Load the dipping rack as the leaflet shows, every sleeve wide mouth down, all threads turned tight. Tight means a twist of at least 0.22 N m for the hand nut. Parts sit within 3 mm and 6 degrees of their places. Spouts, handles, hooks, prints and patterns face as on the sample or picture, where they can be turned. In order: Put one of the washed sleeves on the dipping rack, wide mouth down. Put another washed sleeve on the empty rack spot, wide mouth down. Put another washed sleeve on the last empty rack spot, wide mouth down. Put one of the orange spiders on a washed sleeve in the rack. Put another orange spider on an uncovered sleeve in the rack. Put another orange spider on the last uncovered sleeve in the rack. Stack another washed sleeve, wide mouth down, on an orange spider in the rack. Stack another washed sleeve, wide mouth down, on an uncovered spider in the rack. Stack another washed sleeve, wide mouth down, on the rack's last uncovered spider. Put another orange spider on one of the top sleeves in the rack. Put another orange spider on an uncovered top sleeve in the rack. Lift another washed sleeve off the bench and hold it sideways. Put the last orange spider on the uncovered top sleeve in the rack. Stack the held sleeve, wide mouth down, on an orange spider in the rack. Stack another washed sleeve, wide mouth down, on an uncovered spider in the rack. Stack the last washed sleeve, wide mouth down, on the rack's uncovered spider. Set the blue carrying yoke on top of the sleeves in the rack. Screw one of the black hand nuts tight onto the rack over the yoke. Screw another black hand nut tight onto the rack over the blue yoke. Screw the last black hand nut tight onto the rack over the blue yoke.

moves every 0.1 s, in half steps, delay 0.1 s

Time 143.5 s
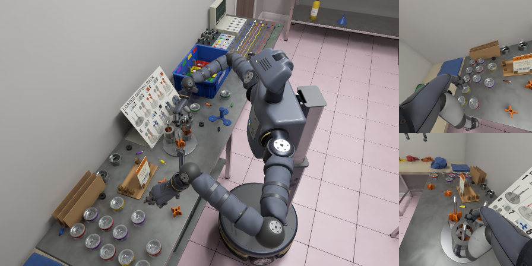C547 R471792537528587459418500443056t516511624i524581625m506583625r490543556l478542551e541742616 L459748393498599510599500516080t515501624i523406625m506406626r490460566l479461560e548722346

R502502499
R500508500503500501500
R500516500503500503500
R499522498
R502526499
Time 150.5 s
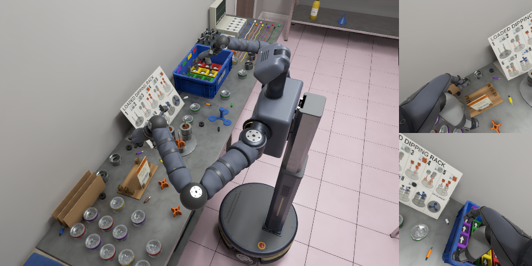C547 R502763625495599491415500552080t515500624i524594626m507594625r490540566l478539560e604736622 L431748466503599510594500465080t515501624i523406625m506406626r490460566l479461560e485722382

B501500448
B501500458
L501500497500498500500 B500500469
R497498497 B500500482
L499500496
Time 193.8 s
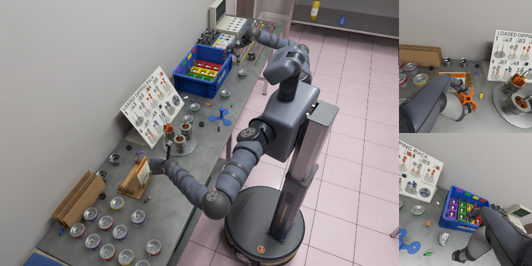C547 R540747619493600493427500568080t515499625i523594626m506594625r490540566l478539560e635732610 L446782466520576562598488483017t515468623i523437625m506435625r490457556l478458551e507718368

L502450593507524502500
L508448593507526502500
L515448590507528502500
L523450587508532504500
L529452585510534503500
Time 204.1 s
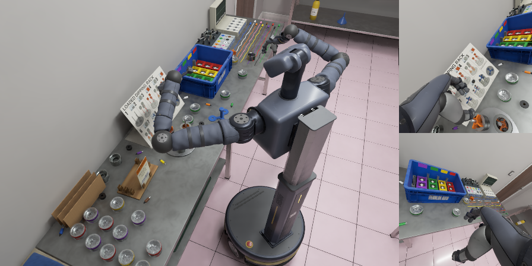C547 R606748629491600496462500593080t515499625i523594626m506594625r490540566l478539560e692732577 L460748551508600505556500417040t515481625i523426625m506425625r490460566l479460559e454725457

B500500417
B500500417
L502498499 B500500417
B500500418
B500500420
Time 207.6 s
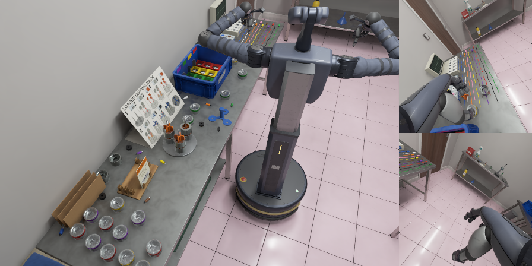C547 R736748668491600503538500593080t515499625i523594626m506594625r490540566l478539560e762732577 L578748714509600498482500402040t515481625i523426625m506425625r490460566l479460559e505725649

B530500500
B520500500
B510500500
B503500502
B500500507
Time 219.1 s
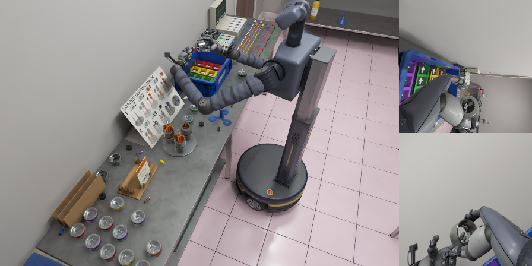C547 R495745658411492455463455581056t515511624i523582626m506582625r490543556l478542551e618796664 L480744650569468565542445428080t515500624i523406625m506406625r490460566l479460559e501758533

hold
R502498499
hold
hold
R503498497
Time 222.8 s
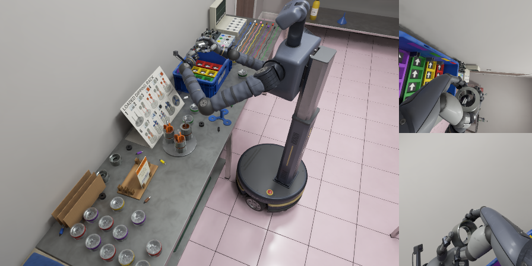C547 R495745657411490455464455582067t515505624i524587626m506588626r490542557l478541551e617797662 L492745656569467564541445427056t514488624i524417626m507417625r490459557l478459551e502760534

Rt500493500m501507500r500498506l500498505 Lt505468493i498518497r500498499
Rt500497500r500499504l500499503
Rl500500502
Rt500501500r500500502l501500502
hold
Rr500500502l501500502
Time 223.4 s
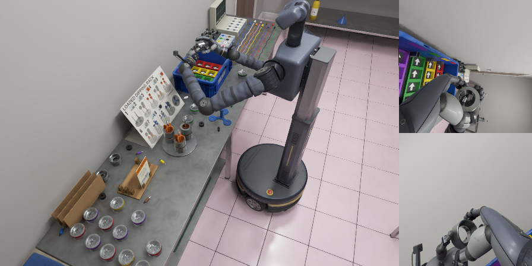C547 R495745658411490455464455582080t515499625i524594626m507595626r490540563l478539557e617797662 L492745656569466564541445427056t515488624i524417625m506417625r490457556l478458551e502760534

R502498499r500500502l500500502
Rr500500502
Rr500500502
R515500507l500500501 L492496495498500501500
R538502516 L476494487496500506500
R552504526501506496500e551498537 L465492481493500515500
R555504533499514485500 L463492475488500526500
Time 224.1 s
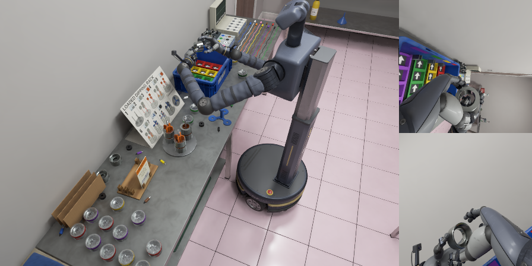C547 R500745660411491456464455582080t515499625i524594626m507594626r490540566l478539560e620798664 L488745654570470565543444429056t515488624i524417625m506417625r490457556l478458551e501759534

R554506542496520478500 L466492470484498531500
R549510553497522474500 L467492463482498532500
R547514566496522472500 L470492458482498532500
R547516579495522470500e546458568 L471492455484498531500
R546520587495518470500t500508500i500493500m500492500e548452570 L472494453484498531500
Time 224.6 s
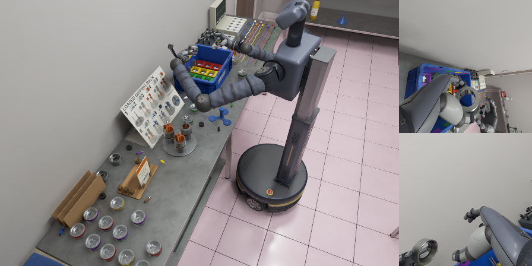C547 R514749678404513476473466590080t515499625i524594626m507594626r490540566l478539560e636790683 L478745644573504568560449438056t515488624i524417625m506417625r490457556l478458551e498746526

R544522593496516472500t500511500i500489500m500489500e548450563 L476496451482498532500
R540522594495514474500t500511500i500489500m500488500e549448554 L477496449482498534500e501460461
R540522594495512474500t500506500i500495500m500498500e550442550 L478496446482500534500
R540524594495510474500t500507500i500497500m500496499r500500499l501500499e550440546 L477496442482500532500
R542526593498508475500t500501500i500497500m500496500r500501500l501500500e549440542 L480498444482498532500
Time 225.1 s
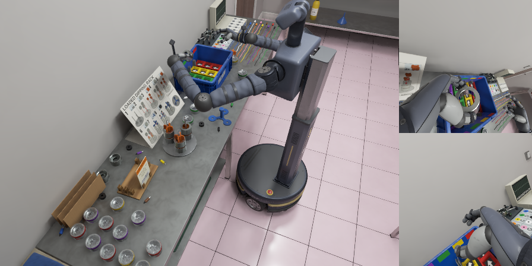C547 R525757703408536486476477594055t515512625i524582626m507583625r490540566l478539559e650775697 L471746629566537566575461447056t515488624i524417625m506417625r490457556l478458551e498737516

R542528593498508475500t500503500i500496500m500495500r500500501e547440536 L480498444484498531500
R541530591495506474500t500510499i500494499m500495499r500500499l500500499 L482498443484498531500
R543532589495504474500t500502500i500498500m500499500r500499500l500500501 L482498443482498534500
R544534588497504474500l500500501 L482498443482500532500
R544540588498502471500r500500501l500500501 L482498443482500532500
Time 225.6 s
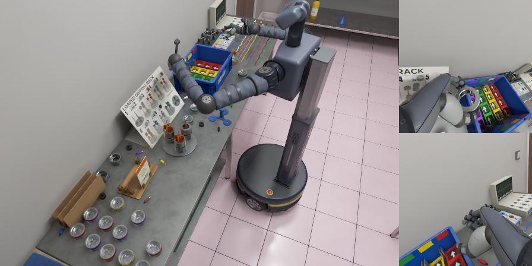C547 R536765726417554489477485596044t515518624i524577625m506578625r490540566l479539560e660762704 L466747615551562560585476453056t515488625i524417625m506417625r490457556l478458551e501732508

R543544584498500471500 L480500445484498531500
R544550580497498469500 L481500447484498531500
R546556575499496467500 L482498449484498531500
R543564565500494466500e497476510 L484498457484498527500
R537574555502490465500 L487498469488500521500
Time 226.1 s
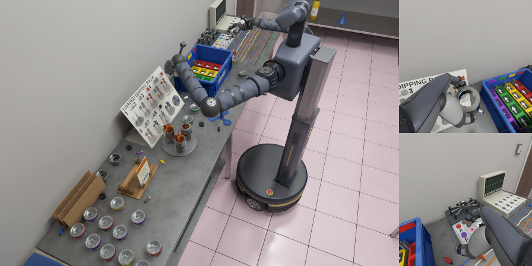C547 R548780747436576486472494596047t515516625i524578626m507578625r490540566l479539560e664752708 L460748601528583549590494457056t516488625i524417625m506417625r490457556l478458551e506729499

R528580543505488466500 L491498482494500513500
R518586527505486466500 L497498492498500505500
R512580515505488473500
R504562505505494483500
R503540501504498492500
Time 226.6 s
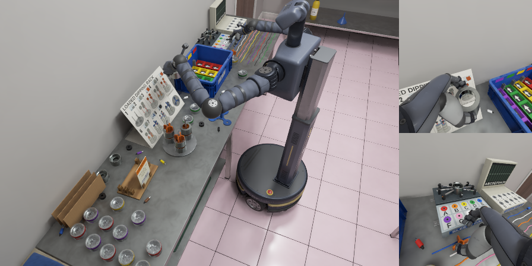C547 R555803756462591484461500592047t515516625i524578626m507578625r490540566l479539560e657754709 L458748597522587545590500457056t516488625i524417625m506417625r490457556l478458551e507728496

hold
hold
R499498498 L500496500
hold
hold
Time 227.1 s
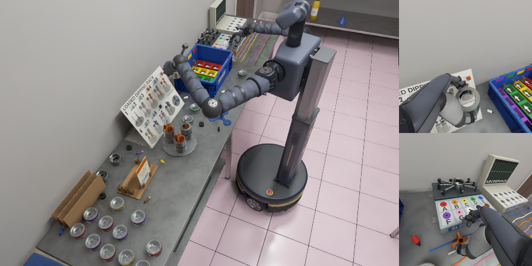C547 R555805756463592484461500592047t515516625i524578626m507578625r490540566l479539560e657754708 L458748597522587545590500457056t516488625i524417625m506417625r490457556l478458551e507728496

R500500500
R501500502 L502494499
hold
L502496499
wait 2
R502518495
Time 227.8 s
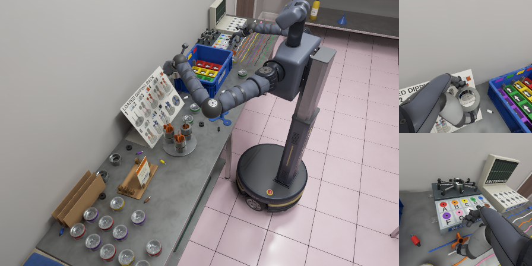C547 R555805756463592484461500592047t515516625i524578626m507578625r490540566l479539560e657755708 L458748597522587545590500457056t516488625i524417625m506417625r490457556l478458551e507728496

R505536492t500505500i500495500m500495500
R504544494499500498500t500505499i500497499m500497499r500500499l500500499
R502540499t501515497i500493498m500493498r500500497l500500498
R503536501t500503500i500498500m500498500r500500499l501500500
R502526499t500508499i500495500m500495500r500501499l501501499
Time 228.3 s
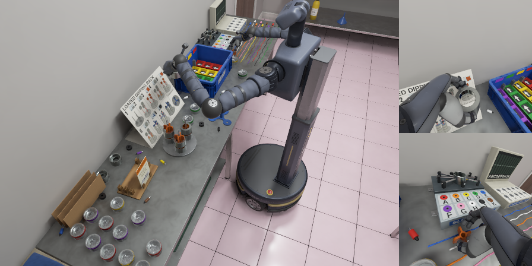C547 R556815755464592484460500592031t516526623i524572624m506572624r490540565l479539559e656758707 L458748597522587545590500457056t516488625i524417625m506417625r490457556l478458551e507728496

R502514499t499494501i500502501m500501501r500500502l500500501
hold
hold
R500498500t500503500i500496500m500496500
Rt500511500i500488500m500488500
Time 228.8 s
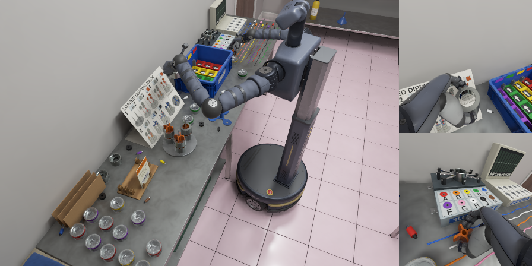C547 R556817755464592484461500592037t515521624i524573625m506573625r490540566l478539560e655759707 L458748597522587545590500457056t516488625i524417625m506417625r490457556l478458551e507728496

Rt500511500i500488500
Rt500504499i500498499m500499499r500500499
Rt502513496i499496498m499496497r500500498l501501498
Rt503524491i498491496m499490495r500500497
Rt503528489i498486495m499486494r500500497l501500497
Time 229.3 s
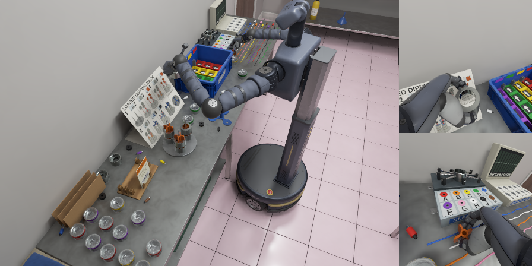C547 R555817755464592484461500592019t515530623i523565625m506565624r490540565l479539559e655759707 L458748597522587545590500457056t516488625i524417625m506417625r490457556l478458551e507728496

Rt503525490r500500497l500500497
Rt503525490i499485495r500500497
Rr500500497l500500498
Rr500500497l501501498
R502494499
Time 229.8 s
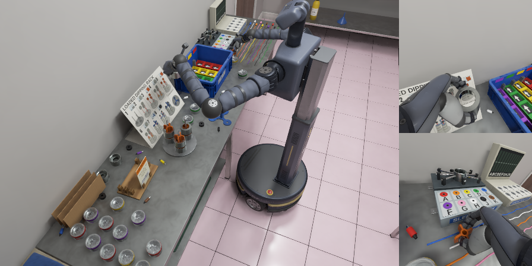C547 R555817755464592484461500592017t515532623i523564625m506564624r491540560l479540554e655759707 L458748597522587545590500457056t516488625i524417625m506417625r490457556l478458551e507728496

R502472499r500501497l500501498
R500444500501498502500
R499418496501492502500e513462512
R495402491500482500500t503525490r499501499l500501498e512454515
R486398479498474501500
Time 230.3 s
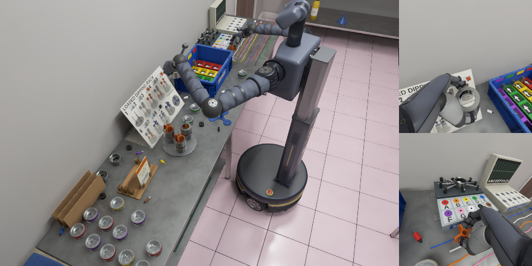C547 R555804755464592483457499590017t515532623i523564625m506564624r491541557l479541552e657755708 L458748597522587545590500457056t516488625i524417625m506417625r490457556l478458551e507728496

R477404466499472503500
R465416449499470503500r500502499
R456430437499468503500
R449444425499468503500
R447456417499470503500
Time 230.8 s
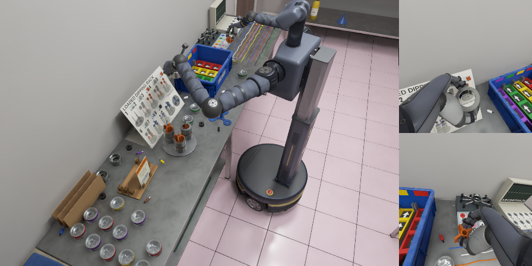C547 R547781742468591473434499575017t515532623i523564625m506564624r490543556l478542551e655748711 L458748597522587545590500457056t516488625i524417625m506417625r490457556l478458551e507728496

R446466415499472503500
R445472413499474503500
R447474411499474503500e456502501
R447476411499474503500e451500501
R447474411499474503500
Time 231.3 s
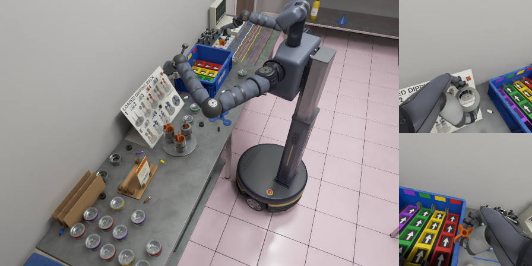C547 R532773718474590465417498556017t515532623i523564625m506564624r490543556l478542551e644749711 L458748597522587545590500457056t516488625i524417625m506417625r490457556l478458551e507728496

R449474412499476503500
R452468413499476503500
R454466419499476503500
R464470436501482502500 Lt502468493i497518498
R476476458501488502500
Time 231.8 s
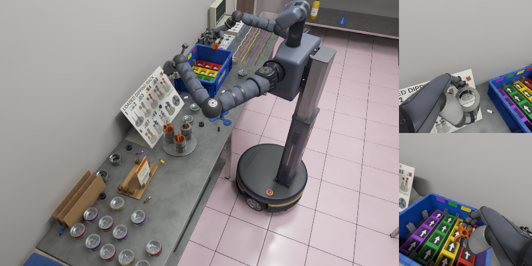C547 R519765695481589459407497536017t515532623i523564625m506564624r490543556l478542551e628749710 L458748597522587545590500457056t516488625i524417625m506417625r490457556l478458551e507728496

R490486478
hold
hold
hold
R503500501500498500500
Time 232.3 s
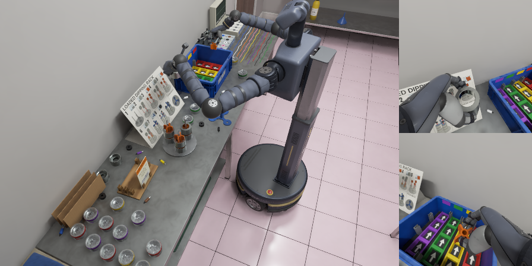C547 R517763691482589459405496532017t515532623i523564625m506564624r490543556l478542551e624748709 L458748597522587545590500457056t515488625i522417625m506417625r490457556l478458551e507728496

hold
B500500503
B500500512
B500500524
R499498496 L501498496 B500500537
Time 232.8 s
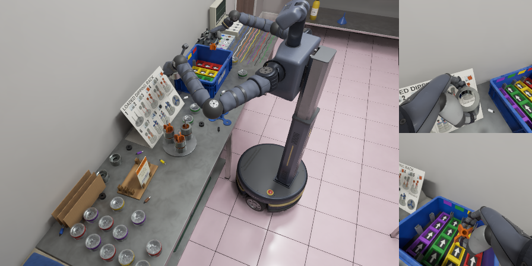C547 R514763689484589458405496530017t515532623i523564625m506564624r490543556l478542551e622748709 L458748594521587545591500459056t515488625i522417625m506417625r490457556l478458551e508728495

R498498494 L500498494 B500500548
R498498494 L500498494 B500500558
L501496496 B500500565
R501498497 B500500571
B500500575
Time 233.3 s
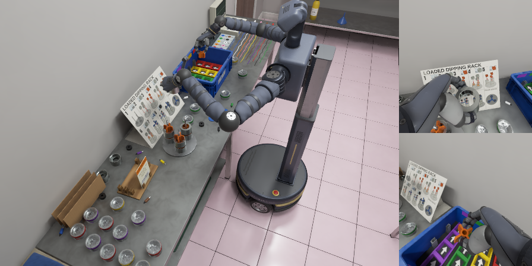C547 R493763664493589456401496510017t515532623i523564625m506564624r490543556l478542551e597748706 L457748559511587549598499479056t515488625i522417625m506417625r490457556l478458551e526728475

B500500578
B500500578
L504496499 B500500575
Lt501468493i499518498 B500500570
L503496501 B500500564
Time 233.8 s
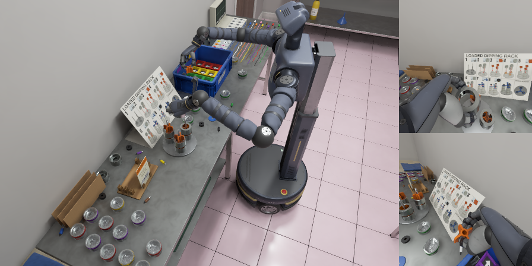C547 R473763619506590456402496478017t515532623i523564625m506564624r490543556l478542551e555748690 L471748509495587550600500510056t515488624i523417625m506417625r490457556l478458551e565728448

B500500556
Rt502525490m499487495 B500500547
R501500504 L499498504 B500500535
B500500523
L499496504t505468493 B500500510
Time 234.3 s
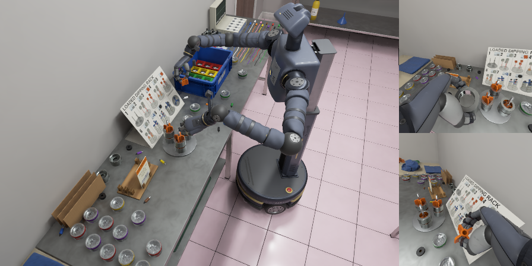C547 R468763595513590458407496463017t514532623i523564625m506564625r490543556l478542551e538748678 L484748485488586549597500525056t513488624i523417626m506417625r490457556l478458551e586728440

R500500506 L499496504
L499496504
hold
hold
R502498499
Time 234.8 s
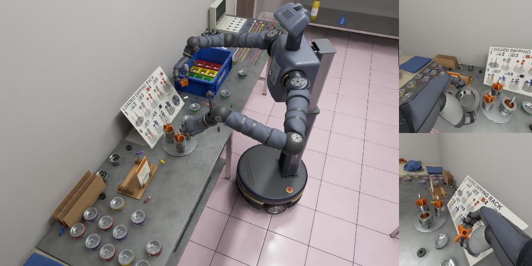C547 R468763595513590457407496463017t514532623i523564625m506564625r490543556l478542551e538748678 L484748486487587548597500526056t514488624i523417626m506417625r490457556l478458551e586728440

hold
hold
R503502478 L501498502
R504504452502502499500
R505504426502504499500
R504504411502504499500
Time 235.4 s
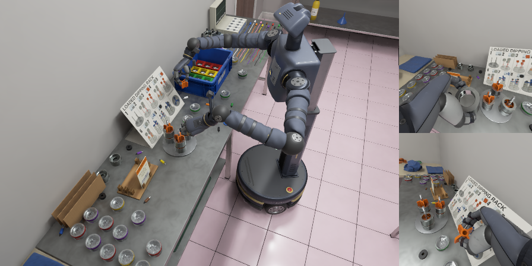C547 R469763590514590458407497463017t514532623i523564625m506564625r490543556l478542551e536749675 L484748486487587548597500526056t514488624i523417626m506417625r490457556l478458551e586728440

R505504402502504499500 L502498499
R505500402502504499500t504525490i499487496m499486494
R506500404502502499500
R506500404
R505500402500502500500e477490423
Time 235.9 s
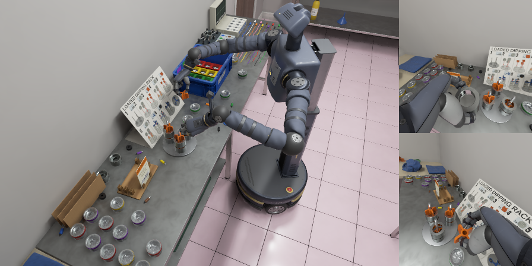C547 R470764562513590459406499466017t514532623i524564625m506564625r490543556l478542551e526749653 L484748486487587548597500526056t514488624i523417626m506417625r490457556l478458551e586728440

R506500404e479484423
R507504408502502499500
R506512417
R504522446
R502528476
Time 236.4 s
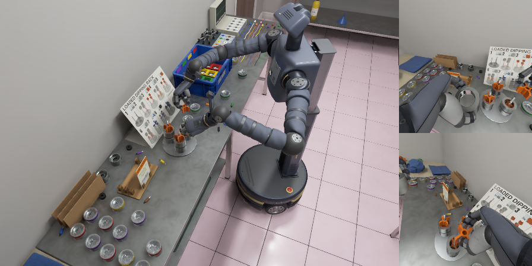C547 R471766539514591460406500467017t514532623i524564625m506564625r490543556l478542551e523746636 L484748486487587548597500526056t514488624i523417626m506417625r490457556l478458551e586728440

R501518496498500501500
R503506501
hold
hold
Rt505526490
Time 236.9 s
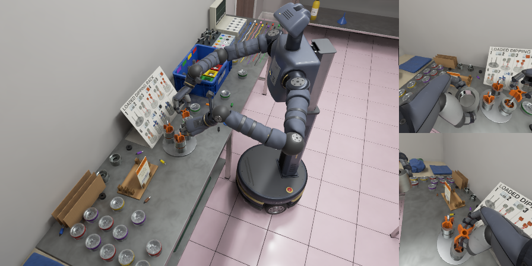C547 R471770536514590459406499467017t514532623i524564625m506564625r490543556l478542551e523748633 L484748486487587548597500526056t514488624i523417626m506417625r490457556l478458551e586728440

hold
hold
R501498504
hold
hold
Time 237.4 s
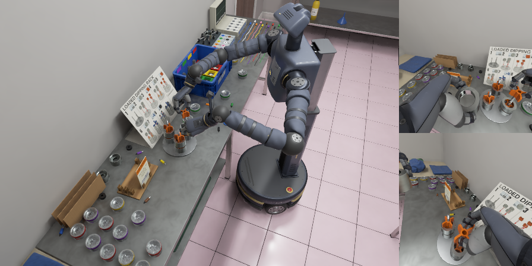C547 R471770536513590459406499467017t515532623i524564625m506564625r490543556l478542551e523748634 L484748486487587548597500526056t514488624i523417626m506417625r490457556l478458551e586728440

hold
R501500502500498500500
R499504503498496501500 Lt505468493
R497506503498496501500
R499508503
R498508501498498501500
